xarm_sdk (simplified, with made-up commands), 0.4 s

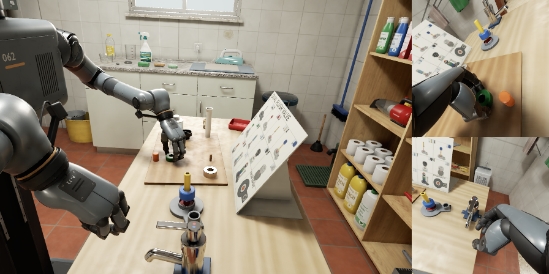R 409 -280 189, -16 36 -92, 97 -12 -21, 22, tips 17 28 124, 25 66 125, 6 66 125, -13 40 67. L 427 242 31, 1 1 -100, -76 65 0, 39, tips 17 -17 124, 26 -73 124, 6 -72 125, -13 -40 65. Base. Camera 601 -622 520, -5 91 -42, 100 8 5
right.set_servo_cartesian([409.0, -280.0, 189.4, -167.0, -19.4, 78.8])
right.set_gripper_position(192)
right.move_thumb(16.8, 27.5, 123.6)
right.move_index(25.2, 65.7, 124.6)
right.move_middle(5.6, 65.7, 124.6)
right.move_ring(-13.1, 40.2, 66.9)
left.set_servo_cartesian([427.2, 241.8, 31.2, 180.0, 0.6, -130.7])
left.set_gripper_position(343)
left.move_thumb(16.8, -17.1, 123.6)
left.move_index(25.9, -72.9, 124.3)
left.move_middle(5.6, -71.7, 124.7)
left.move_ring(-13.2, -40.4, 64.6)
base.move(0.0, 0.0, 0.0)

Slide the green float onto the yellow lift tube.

right.set_gripper_position(193)
right.move_thumb(16.8, 27.8, 124.0)
right.move_index(25.6, 66.6, 124.7)
right.move_middle(5.6, 66.2, 125.1)
right.move_ring(-13.3, 40.2, 67.0)
left.set_servo_cartesian([436.9, 213.7, 72.4, 180.0, 0.6, -137.8])
left.set_gripper_position(203)
left.move_thumb(17.8, -37.1, 119.6)
left.move_index(24.9, -61.9, 122.3)
left.move_middle(5.6, -60.7, 121.7)
left.move_ring(-13.2, -40.4, 60.7)
